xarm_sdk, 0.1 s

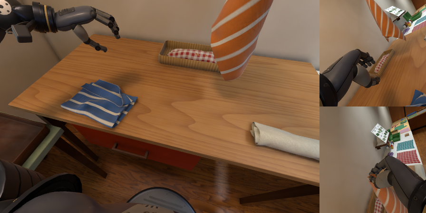R 600 -105 1421, 91 1 -42, 1 -100 0, 0, tips 14 43 122, 18 55 126, 4 58 126, -13 50 122, -27 52 109. L 497 284 1072, 37 -44 -82, -53 62 -57, 44, tips 15 -17 124, 21 -76 125, 4 -77 125, -13 -77 121, -28 -78 109. Base. Head 15 52. Camera 123 20 1288, 60 16 -79, 26 -97 0
right.set_servo_cartesian([599.9, -105.3, 1421.1, -180.0, -65.3, 0.5])
right.set_gripper_position(0)
right.move_thumb(13.5, 42.8, 122.3)
right.move_index(18.4, 55.5, 125.5)
right.move_middle(4.0, 58.4, 126.2)
right.move_ring(-12.7, 50.0, 121.8)
right.move_little(-27.4, 52.0, 109.3)
left.set_servo_cartesian([497.4, 284.1, 1071.6, -145.0, -0.1, -139.4])
left.set_gripper_position(390)
left.move_thumb(14.5, -17.5, 124.3)
left.move_index(21.5, -76.2, 125.4)
left.move_middle(3.8, -76.9, 125.5)
left.move_ring(-12.9, -76.8, 121.5)
left.move_little(-28.0, -78.5, 109.5)
base.move(0.0, 0.0, 0.0)
head.move(14.9, 52.0)

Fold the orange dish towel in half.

right.set_servo_cartesian([599.9, -105.3, 1421.2, -179.9, -65.3, 0.5])
right.move_thumb(18.7, 64.2, 112.1)
right.move_index(19.4, 39.8, 119.3)
right.move_middle(4.1, 48.4, 121.8)
right.move_ring(-12.7, 49.9, 121.8)
right.move_little(-27.5, 52.0, 109.3)
left.set_servo_cartesian([497.4, 284.0, 1071.6, -145.0, -0.1, -139.4])
left.set_gripper_position(393)
left.move_thumb(14.6, -17.2, 124.3)
left.move_index(21.5, -76.4, 125.4)
left.move_middle(3.8, -77.0, 125.4)
left.move_ring(-12.8, -76.1, 121.5)
left.move_little(-27.9, -77.9, 109.4)
